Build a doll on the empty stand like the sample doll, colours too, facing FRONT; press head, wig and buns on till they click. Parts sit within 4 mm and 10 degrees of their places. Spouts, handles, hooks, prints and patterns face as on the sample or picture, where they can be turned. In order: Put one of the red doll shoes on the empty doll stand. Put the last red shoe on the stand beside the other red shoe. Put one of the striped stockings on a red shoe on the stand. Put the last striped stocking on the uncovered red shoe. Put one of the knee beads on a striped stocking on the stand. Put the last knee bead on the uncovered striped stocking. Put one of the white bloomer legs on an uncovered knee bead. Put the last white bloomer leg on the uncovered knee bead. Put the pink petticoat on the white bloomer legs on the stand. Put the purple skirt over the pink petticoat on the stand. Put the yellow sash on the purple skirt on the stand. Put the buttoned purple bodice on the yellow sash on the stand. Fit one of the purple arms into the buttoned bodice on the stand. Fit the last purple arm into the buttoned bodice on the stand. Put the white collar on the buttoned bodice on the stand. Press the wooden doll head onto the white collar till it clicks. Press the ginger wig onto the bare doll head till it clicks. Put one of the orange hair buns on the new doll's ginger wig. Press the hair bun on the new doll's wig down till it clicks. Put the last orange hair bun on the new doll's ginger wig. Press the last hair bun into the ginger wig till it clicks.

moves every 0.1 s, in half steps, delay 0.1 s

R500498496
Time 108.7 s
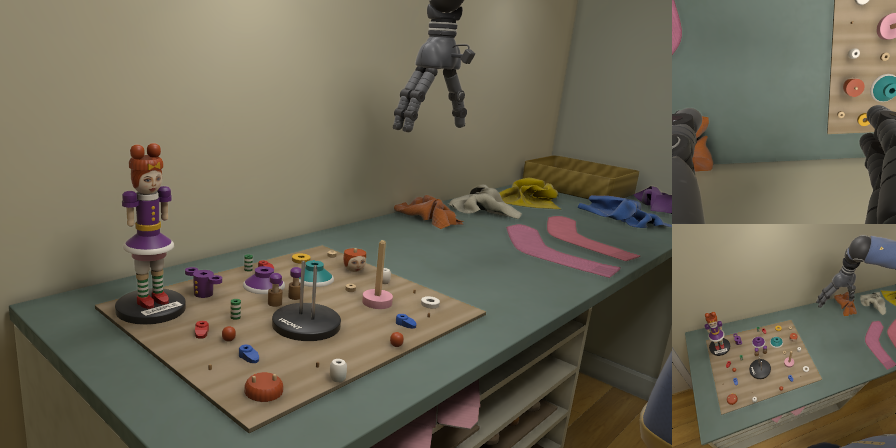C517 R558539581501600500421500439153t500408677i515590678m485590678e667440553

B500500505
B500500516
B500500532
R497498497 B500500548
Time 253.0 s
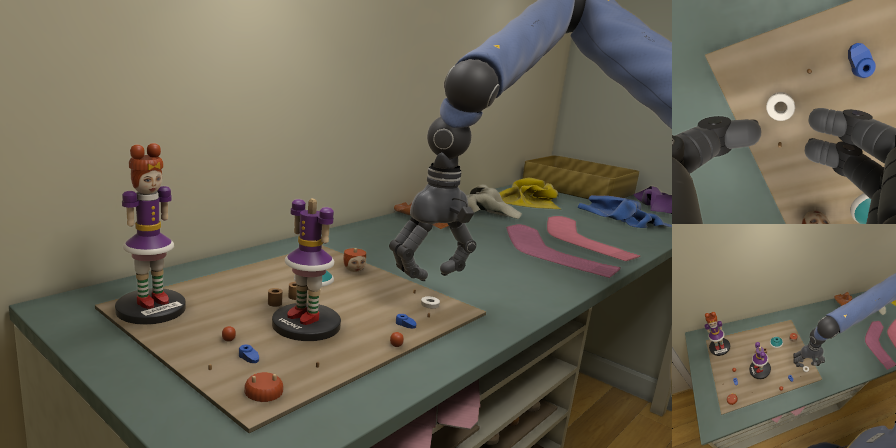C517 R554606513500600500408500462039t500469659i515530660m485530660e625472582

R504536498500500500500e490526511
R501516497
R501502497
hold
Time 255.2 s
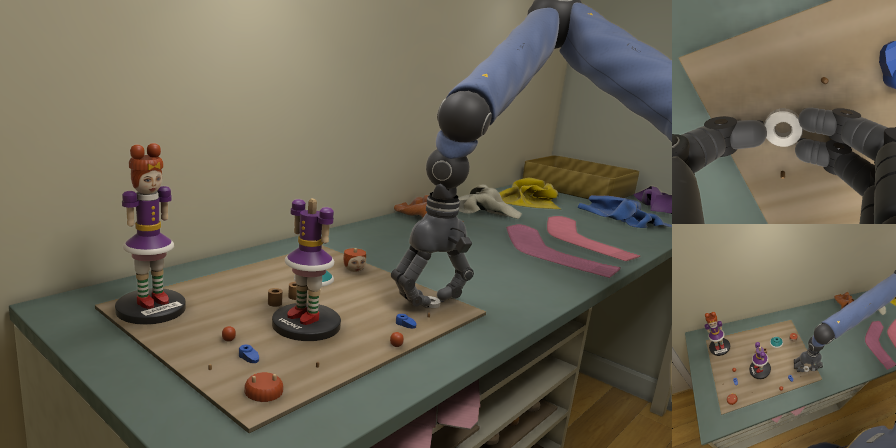C517 R555617513500600500408500462026t500474658i515522660m485521660e619481585

hold
R501480497
R498460496e516480497
R485432491500496500500e519460488
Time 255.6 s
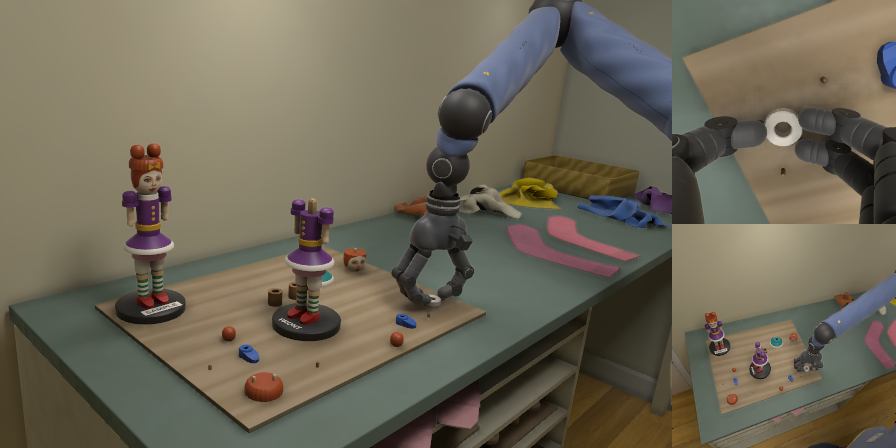C517 R555615513500600500408500462025t500474659i515521660m485521660e620480585

R468414486500490500500e509452476
R448408477500486500500e494452466
R433412472500486500500e480454459
R426414471500486500500e473456453
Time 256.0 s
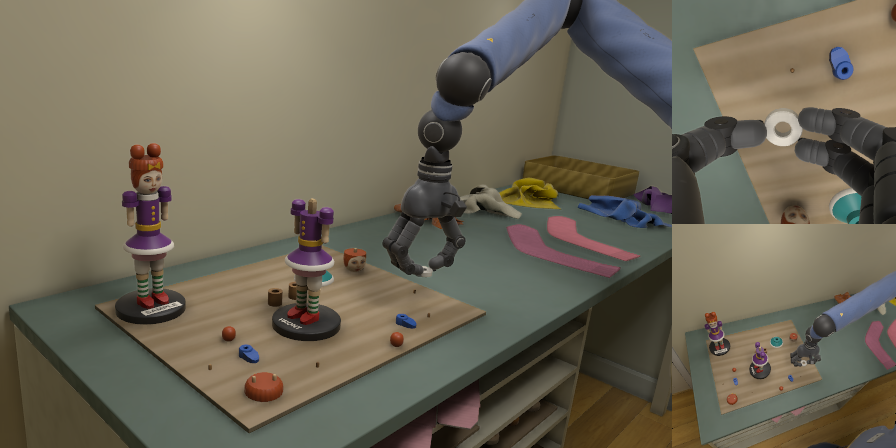C517 R547598510499600500411500455025t500474659i515521660m485521660e621470580

R425416469500486500500e469458450
R425418468500486500500e467462449
R423420468500486500500e463464446
R421422469500486500500e462464443
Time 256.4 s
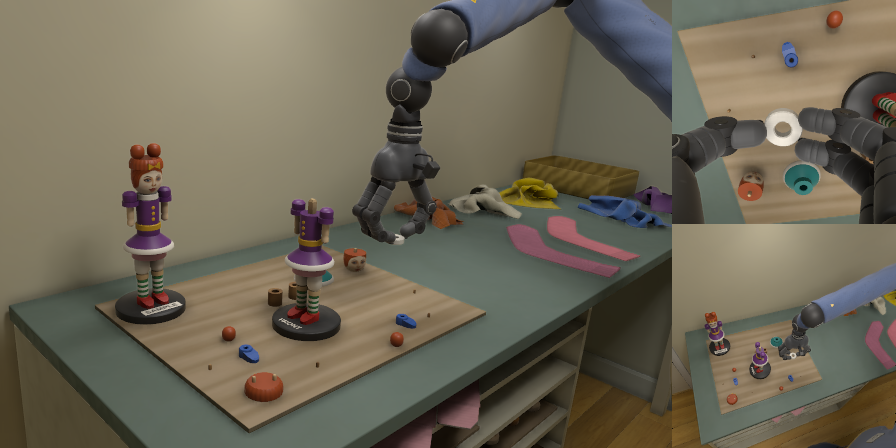C517 R531582504500600500416500446025t500474659i515521660m485521660e615460569

R420422467501486502500
R418426466501484502500
R417428464501482502500
R414432463501482502500e453472422
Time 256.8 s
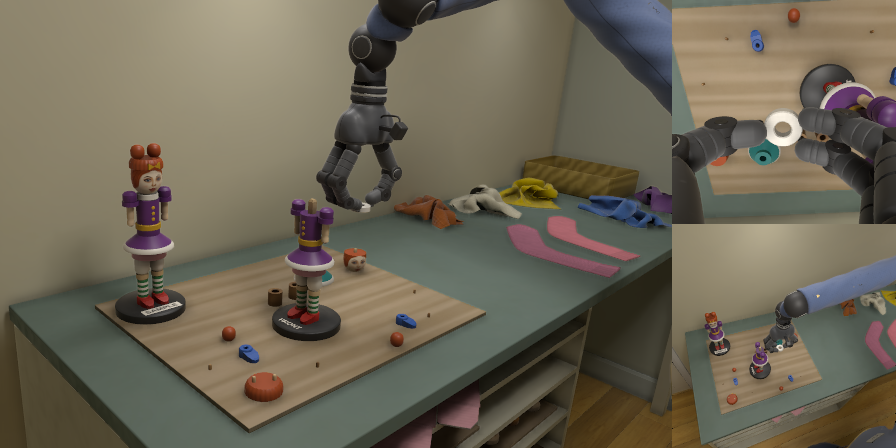C517 R514566498500600500422500437025t500474659i515521660m485521660e607453556

R414436463501482502500e453474418
R418450466501482502500e451484423
R425468469501484502500
R450496480501488502500
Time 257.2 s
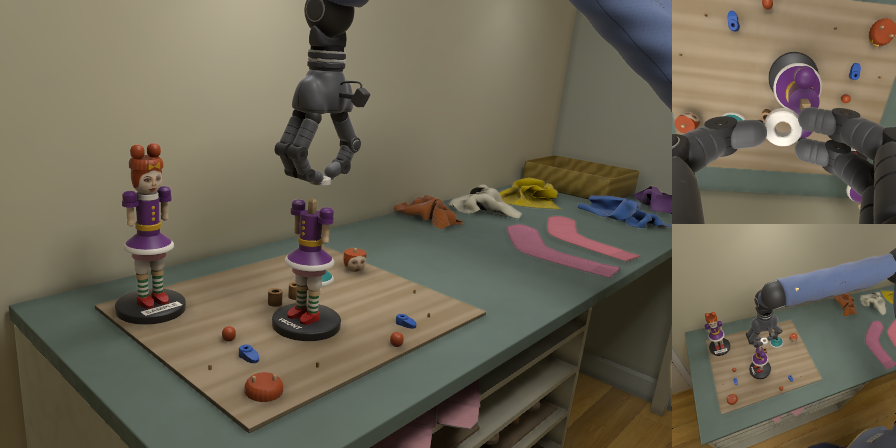C517 R496555491500600500431500427025t500474659i515521660m485521660e598447539

R476518491501494502500
R494518496501498502500
hold
hold
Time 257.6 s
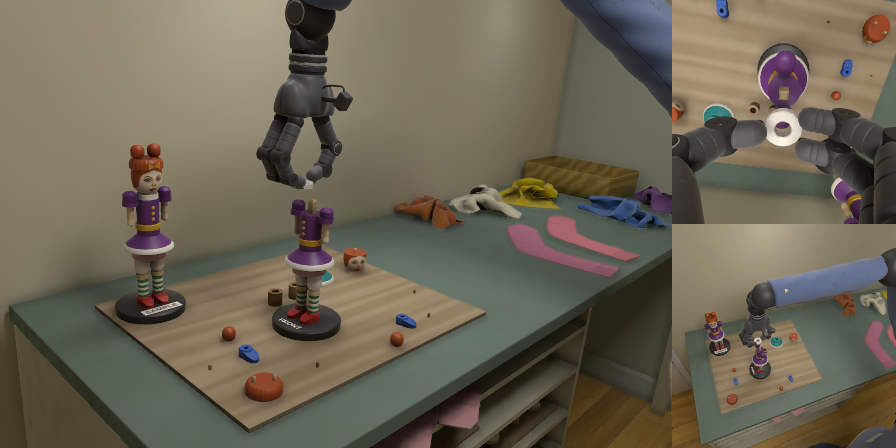C517 R491557489500600500434500425025t500474659i515521660m485521660e592449535

hold
hold
hold
R514500487501500497500
R527504477
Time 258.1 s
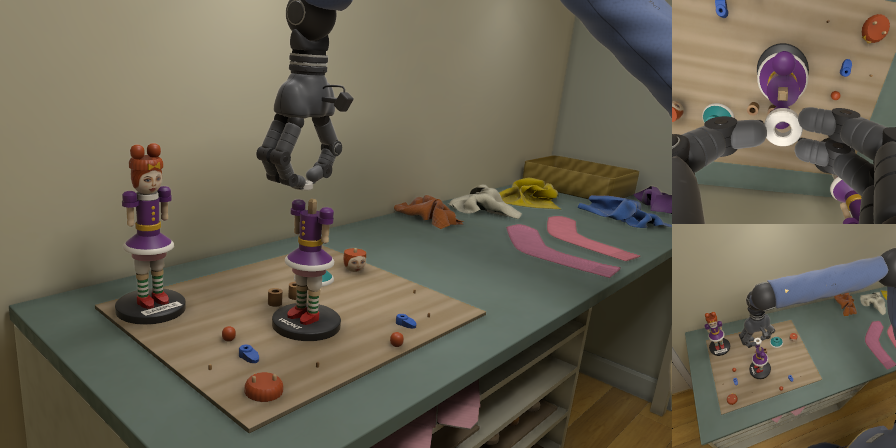C517 R491557489499600500434500425025t500474659i515521660m485521660e592449535

R527508477501500497500
R518510486
R507508490
hold
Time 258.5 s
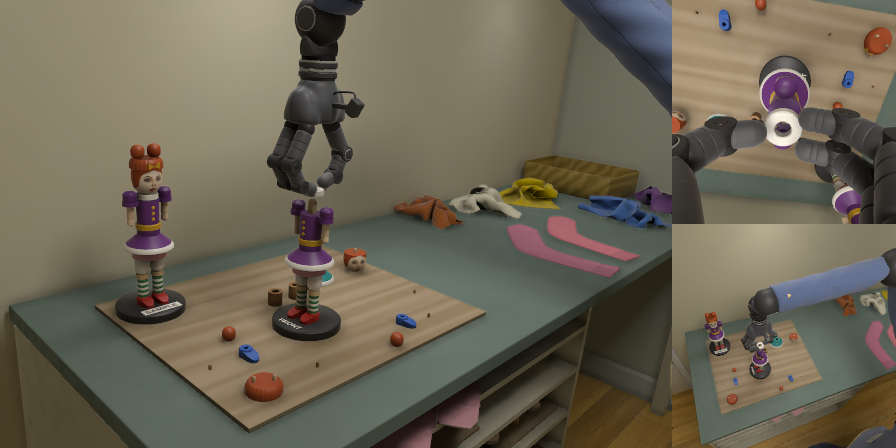C517 R496559486501600501434501425025t500474659i515521660m485521660e593449535

hold
hold
R501498497
R501502497501500497500
R501508497
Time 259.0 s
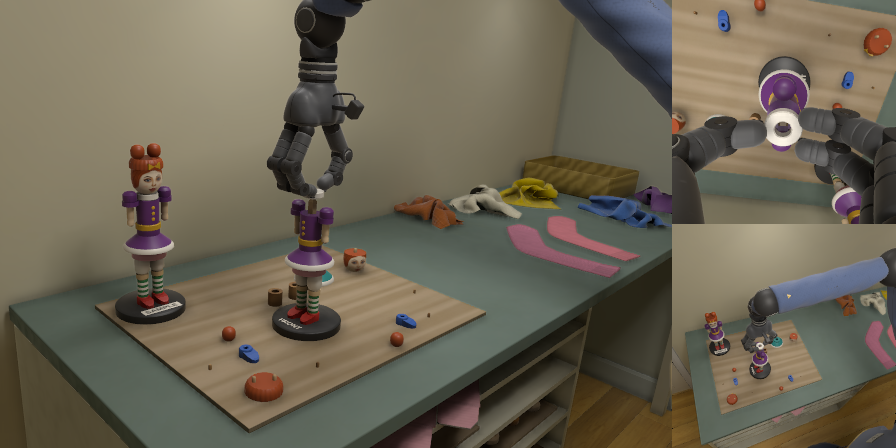C517 R496560485501600501434501425025t500474659i515521660m485521660e592449535

R500510496
R501516497e493508505
R501522497501500502500e492510508
R501522497e492512508
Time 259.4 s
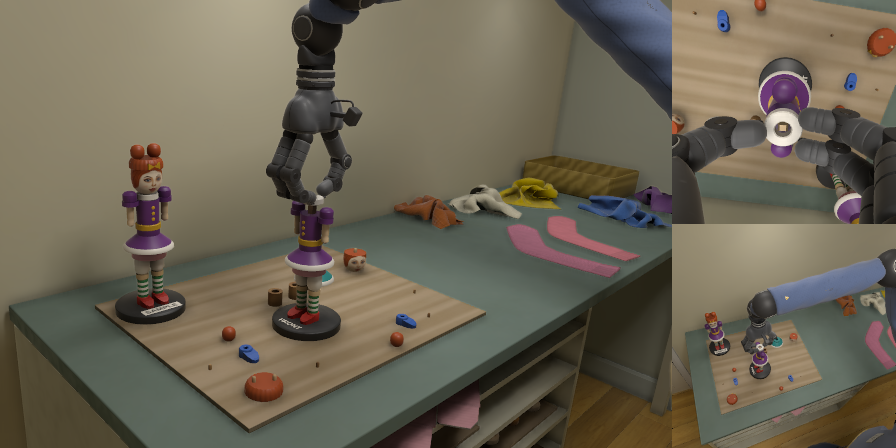C517 R496563485502600501434502425025t500474659i515521660m485521660e591450535

R501518497t500503499i500497499m500497499
Rt500501500i500499500m500499500
R503502497t500499500i500501500m500501500
Rt500498500i500503500m500503500
